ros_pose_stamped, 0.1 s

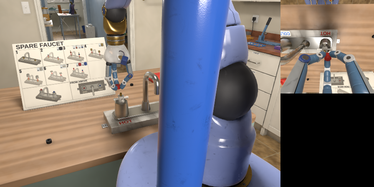R 478 88 1003, 1 0 -100, 48 88 0, 13, tips 0 -13 146, 13 8 147, -13 8 147. Base. Camera -218 254 1290, 86 -31 -41, -34 -94 -1
pose: {position: {x: 0.4784, y: 0.0885, z: 1.0026}, orientation: {x: 0.247, y: 0.969, z: 0.001, w: 0.004}}
gripper: {position: 0.0129}
thumb: {thumb_x: 0.0000, thumb_y: -0.0128, thumb_z: 0.1461}
index: {index_x: 0.0128, index_y: 0.0076, index_z: 0.1469}
middle: {middle_x: -0.0135, middle_y: 0.0080, middle_z: 0.1465}
base: {forward: 0.0000, left: 0.0000, turn_left: 0.000}

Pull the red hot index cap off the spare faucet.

pose: {position: {x: 0.4680, y: 0.1230, z: 0.9947}, orientation: {x: 0.247, y: 0.969, z: 0.000, w: 0.003}}
gripper: {position: 0.0005}
thumb: {thumb_x: 0.0010, thumb_y: -0.0058, thumb_z: 0.1428}
index: {index_x: -0.0008, index_y: 0.0016, index_z: 0.1398}
middle: {middle_x: -0.0030, middle_y: 0.0039, middle_z: 0.1415}
